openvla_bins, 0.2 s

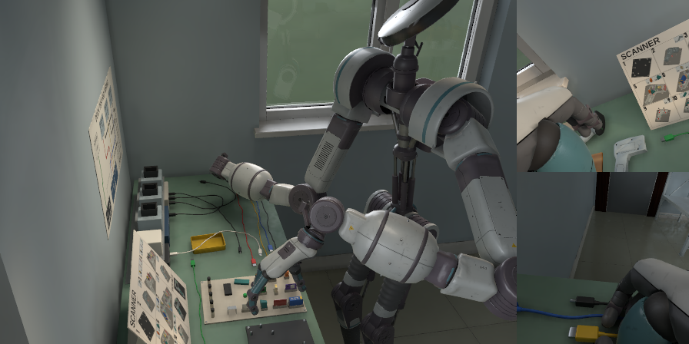R -46 104 2266, -1 59 81, 100 7 -3, 4, tips 24 40 133, 27 75 135, 9 55 93. L 48 310 1214, -1 87 48, 89 -22 40, 119, tips 21 14 152, 30 -130 154, 6 -130 154. Base. Camera 1911, 1 -87 -49

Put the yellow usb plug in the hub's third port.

128 129 129 128 128 128 0 129 130 126 129 123 126 128 128 126 128 128 128 128 128 128 255 128 128 128 128 128 128 128 128 128 128 128 128
